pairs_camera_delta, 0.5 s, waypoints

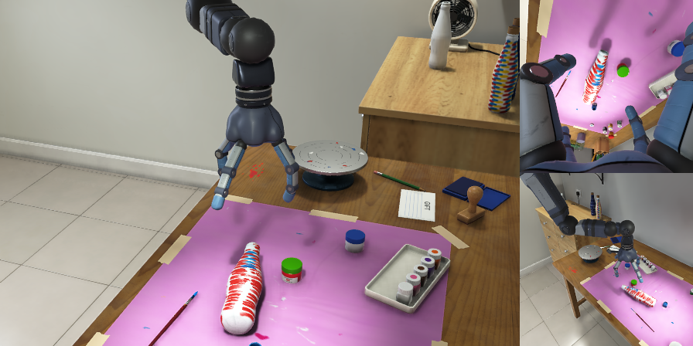R -5 24 1032, 3 92 38, 84 18 -51, 111, tips 0 -66 147, 114 0 129, 0 61 147, -114 0 129. Base. Camera 663, 0 -89 -45

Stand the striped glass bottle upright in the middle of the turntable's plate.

position x=-6 y=+42 z=+42 rotation rx=-7.2 ry=-17.4 rz=-4.8 grip=-34 thumb thumb_x=+0 thumb_y=+15 thumb_z=+0 index index_x=+0 index_y=+0 index_z=+0 middle middle_x=+0 middle_y=-22 middle_z=+0 ring ring_x=+0 ring_y=+0 ring_z=+0 | base forward=+0 left=+0 turn_left=+0.0
